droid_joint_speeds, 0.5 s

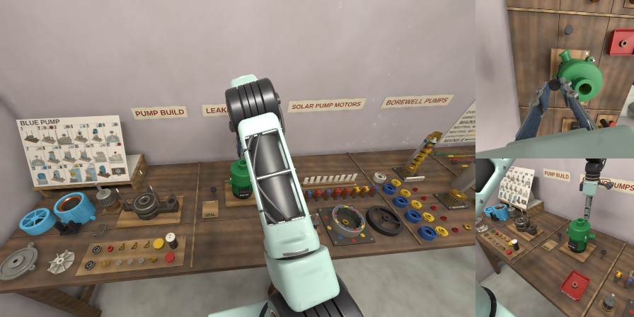R joints -7 52 -18 63 16 67 67, 663 -27 216, -1 0 -100, -98 -22 0, 26. Torso joints 435. Base. Camera 2 119 779, 73 -14 -66, -19 -98 0

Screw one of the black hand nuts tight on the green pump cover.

[-0.20, 0.08, -0.42, 0.00, 0.36, 0.07, 1.99, 0.85, 0.000, 0.000, 0.000, 0.000]
